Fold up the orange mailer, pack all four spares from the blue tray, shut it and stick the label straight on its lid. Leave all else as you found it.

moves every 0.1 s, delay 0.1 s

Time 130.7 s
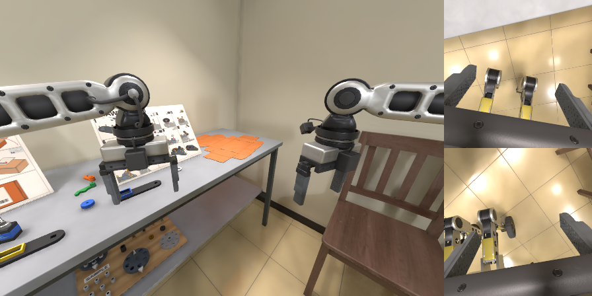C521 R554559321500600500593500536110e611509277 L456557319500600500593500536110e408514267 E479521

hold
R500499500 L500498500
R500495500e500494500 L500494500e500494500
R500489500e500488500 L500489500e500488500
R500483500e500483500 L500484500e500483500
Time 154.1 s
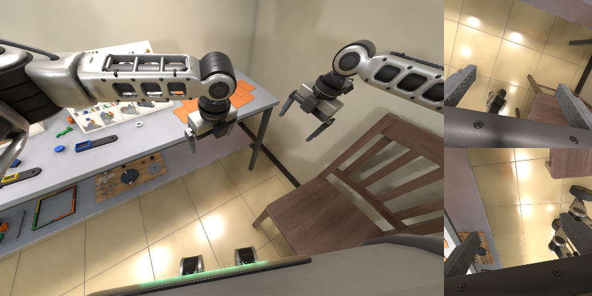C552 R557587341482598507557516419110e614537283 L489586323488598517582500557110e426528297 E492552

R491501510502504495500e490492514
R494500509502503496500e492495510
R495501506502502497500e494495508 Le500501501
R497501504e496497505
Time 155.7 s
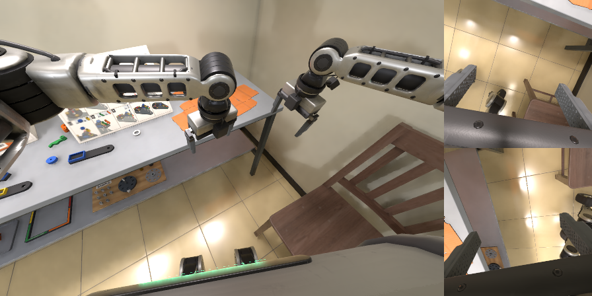C552 R552589347492599512553514416110e609533290 L489586323488598517582500557110e425528297 E492552

B539500499
B523500500
hold
B500500500
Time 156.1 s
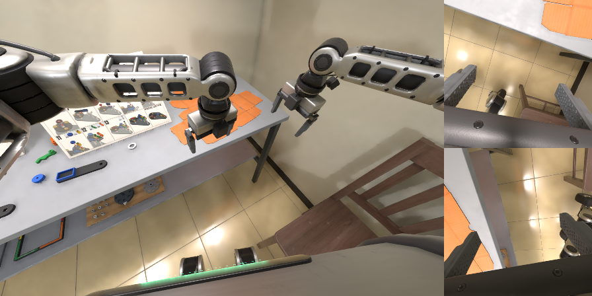C552 R552589347493599512553514416110e609533290 L489586323488598517582500557110e426528297 E492552

hold
B502500500
B504500500
B505500500
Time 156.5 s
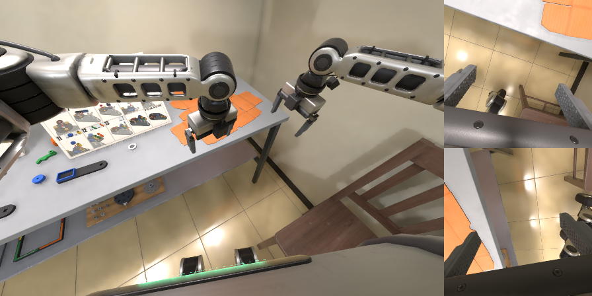C552 R552589347492599512553514416110e609533291 L489586323488598517582500557110e425528297 E492552

B506500500
B507500500
B507500500
B508500500
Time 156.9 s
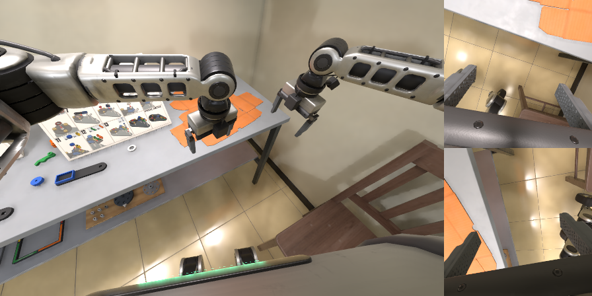C552 R552589347492599512553514416110e609533291 L489586323488598517582500557110e425528297 E492552

B509500500
B509500500
B509500500
B510500500
